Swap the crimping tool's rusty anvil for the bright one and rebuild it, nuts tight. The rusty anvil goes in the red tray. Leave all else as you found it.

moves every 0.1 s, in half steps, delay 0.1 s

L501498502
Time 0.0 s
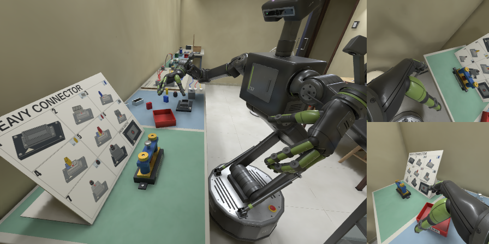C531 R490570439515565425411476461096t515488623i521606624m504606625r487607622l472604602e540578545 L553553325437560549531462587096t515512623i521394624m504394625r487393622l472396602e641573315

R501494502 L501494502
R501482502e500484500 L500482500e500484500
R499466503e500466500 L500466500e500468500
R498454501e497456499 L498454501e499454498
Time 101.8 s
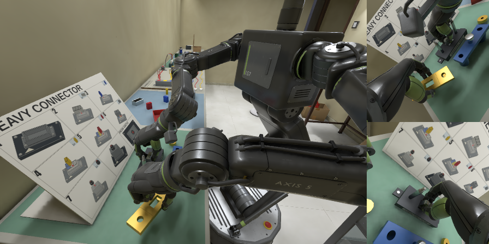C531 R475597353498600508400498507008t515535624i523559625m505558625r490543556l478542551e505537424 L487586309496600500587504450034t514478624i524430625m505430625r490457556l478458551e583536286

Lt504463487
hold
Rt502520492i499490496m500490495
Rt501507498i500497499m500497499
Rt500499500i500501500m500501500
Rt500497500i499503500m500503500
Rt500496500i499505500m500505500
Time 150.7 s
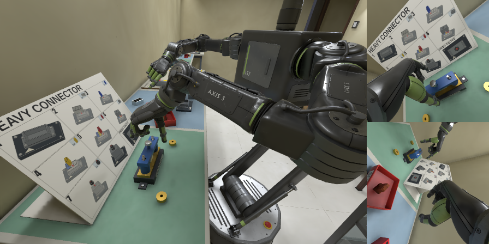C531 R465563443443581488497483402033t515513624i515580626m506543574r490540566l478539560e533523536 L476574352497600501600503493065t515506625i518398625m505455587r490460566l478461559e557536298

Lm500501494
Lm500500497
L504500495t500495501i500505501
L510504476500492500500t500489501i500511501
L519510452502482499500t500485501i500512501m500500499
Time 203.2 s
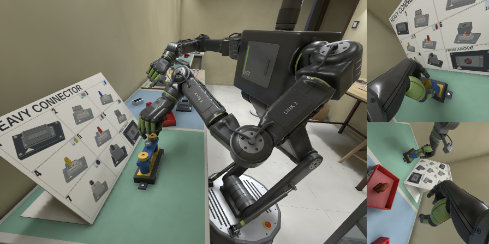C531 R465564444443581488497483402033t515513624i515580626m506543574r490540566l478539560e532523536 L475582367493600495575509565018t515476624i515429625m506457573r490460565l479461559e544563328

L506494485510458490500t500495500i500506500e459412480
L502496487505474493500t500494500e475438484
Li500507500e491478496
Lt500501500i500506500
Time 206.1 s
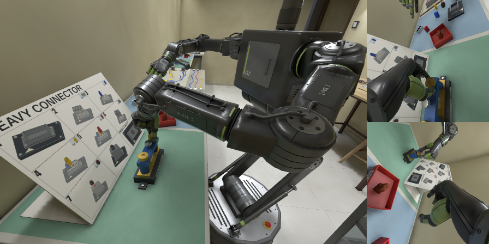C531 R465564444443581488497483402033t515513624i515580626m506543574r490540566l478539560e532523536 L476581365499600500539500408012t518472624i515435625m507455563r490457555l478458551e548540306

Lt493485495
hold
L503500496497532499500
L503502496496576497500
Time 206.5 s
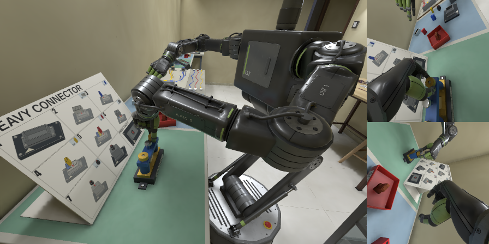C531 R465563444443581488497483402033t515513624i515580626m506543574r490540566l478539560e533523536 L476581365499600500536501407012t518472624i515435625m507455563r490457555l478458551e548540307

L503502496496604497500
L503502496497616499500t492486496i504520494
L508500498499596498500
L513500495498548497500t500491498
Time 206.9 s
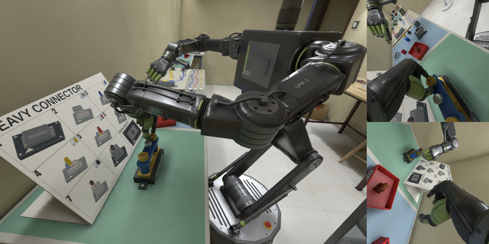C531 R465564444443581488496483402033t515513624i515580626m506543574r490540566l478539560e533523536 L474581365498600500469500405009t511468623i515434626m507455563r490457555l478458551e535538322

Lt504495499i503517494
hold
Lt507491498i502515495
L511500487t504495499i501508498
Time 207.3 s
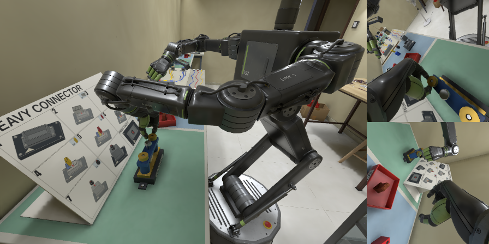C531 R465564444443581488496483402033t515513624i515580626m506543574r490540566l478539560e533523536 L474581366498600501451500413004t509466622i515438625m507455562r490457555l478458551e532536328

L508500491t500499500i500501500
L508500493t499503500i500498500
L509500495499502498500t500505500i500497499
L505498497t503511501i501493499m500500502r500501502l500501501
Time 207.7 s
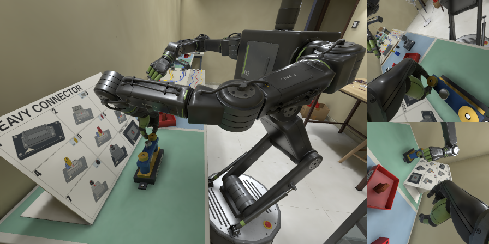C531 R465563443443581488497483402033t515513624i515580626m506543574r490540566l478539560e532523536 L474581366499600500451500413007t508466622i515434626m507455562r490457555l478458551e531536329

Lt506513501i501492499m500501507r500504504l501503503
L501482502t506511501i500493500m500501508r500501505l500501504
L501460502t504505501i500498500m500501507r500501503l500501503
L509444492498500508500t502511501i500490501m500500505r500499505l501501506e508474473
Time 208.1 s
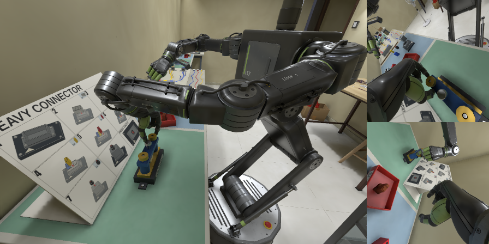C531 R465563443443581488497483402033t515513624i515580626m506543574r490540566l478539560e533523536 L475580365499600500450500413024t513480623i515425625m507456569r490459559l478460553e531535329

L526442481497500523500t501516501i500484501e530478430
L539442471497500531500i500486500
L552446462496500537500m500500501r500500502
L563448453496500541500
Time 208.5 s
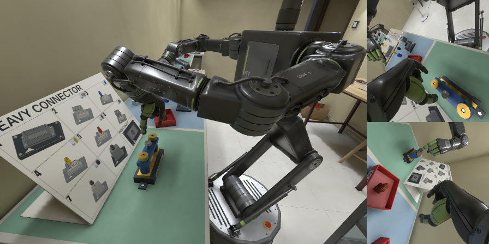C531 R465564444443581488497483402033t515513624i515580626m506543574r490540566l478539560e533523536 L479568362485599497451490414046t515494625i515411626m507456573r490459564l479461559e537531316

L574450447495502544500r500501501
L581448443492502543500r500501501
L577452445494500538500
L563458453495500528500
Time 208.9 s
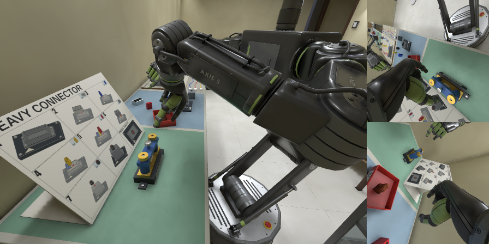C531 R465563443443581488497483402033t515513624i515580626m506543574r490540566l478539560e533523536 L493557351454588491458470415049t515497625i515409625m507456574r490459566l479461559e558529296

L541470470497502515500
L516486488
hold
hold
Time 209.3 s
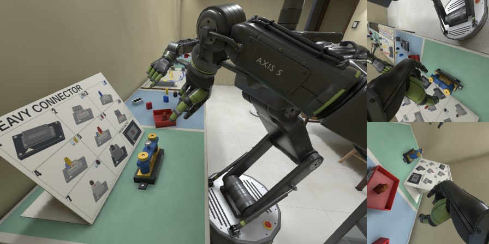C531 R465563443443581488497483402033t515513624i515580626m506543574r490540566l478539560e532523536 L502550344441580490462461416049t515497625i515409625m507456574r490460566l479461559e571528289

hold
hold
hold
hold
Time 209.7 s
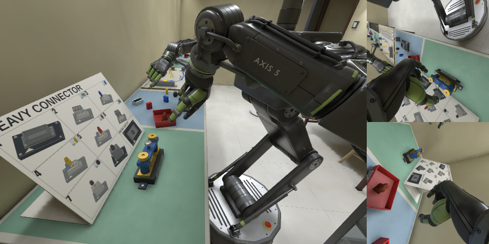C531 R465563443443581488497483402033t515513624i515580626m506543574r490540566l478539560e532523536 L501550344442581490462462416049t515497625i515409625m507456574r490460566l479461559e571528289

hold
hold
L502498499
hold
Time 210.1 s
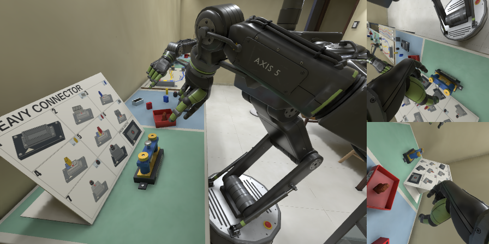C531 R465563443443581488497483402033t515513624i515580626m506543574r490540566l478539560e533523536 L501550344442581490462462416049t515497625i515409625m507456574r490460566l479461559e571528289

hold
hold
hold
hold
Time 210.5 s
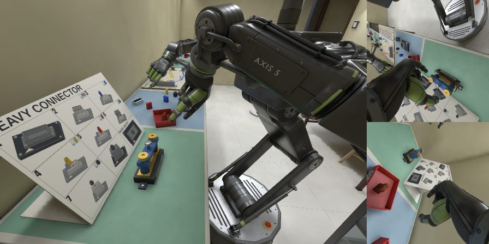C531 R465563443443581488497483402033t515513624i515580626m506543574r490540566l478539560e533523536 L501550344442581490462462416049t515497625i515409625m507456574r490460566l479461559e571528289

done
